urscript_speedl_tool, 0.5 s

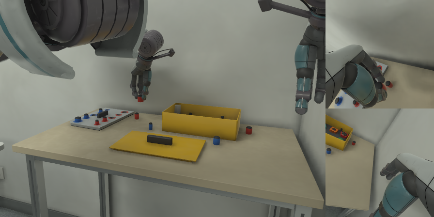R 309 115 544, 0 100 0, 58 0 81, 119, tips 21 -14 152, 30 130 154, 6 130 155. L -89 230 1132, 0 100 0, 53 -1 -85, 17, tips 21 -38 153, 30 -73 154, 5 -76 154. Base. Camera 351, 0 25 97, 100 -2 0

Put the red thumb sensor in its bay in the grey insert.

speedl(in_tool([0.000, 0.000, 0.000, 0.00, 0.00, 0.00]), a=5) # right
rq_move(0) # right
set_thumb([0.000, 0.000, 0.000]) # right
set_index([0.000, 0.000, 0.000]) # right
set_middle([0.000, 0.000, 0.000]) # right
speedl(in_tool([-0.027, -0.213, 0.061, 0.00, 0.00, -0.13]), a=5) # left
rq_move(251) # left
set_thumb([0.000, 0.000, 0.000]) # left
set_index([0.000, 0.000, 0.000]) # left
set_middle([0.000, 0.000, 0.000]) # left
set_base([0.000, 0.000, 0.000])
